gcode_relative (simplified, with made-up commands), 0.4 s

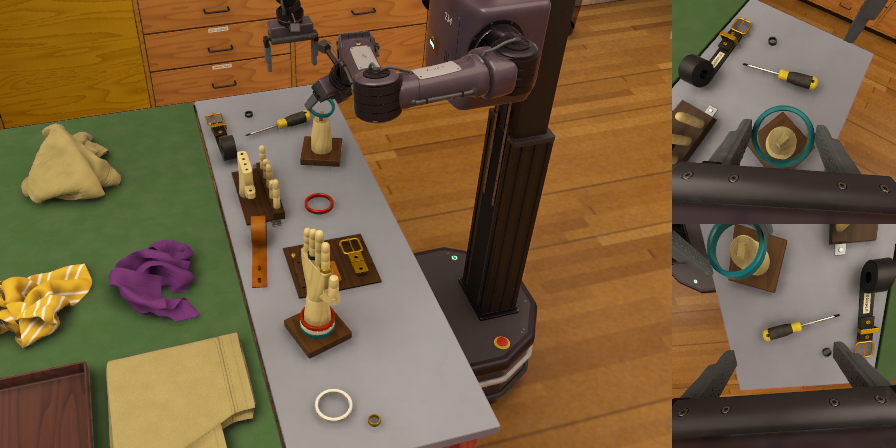R 424 -303 223, 0 0 -100, 100 1 0, 110. L 376 -183 177, 26 -55 -79, -91 -42 -1, 71. Camera 808 1482 1295, -20 -71 -67, -96 27 1

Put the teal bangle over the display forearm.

T1 G91 G1 X0.0 Y0.8 Z0.2
T2 G91 G1 X0.5 Y-2.6 Z-6.5 A0.0 B0.0 C0.0 S66.1
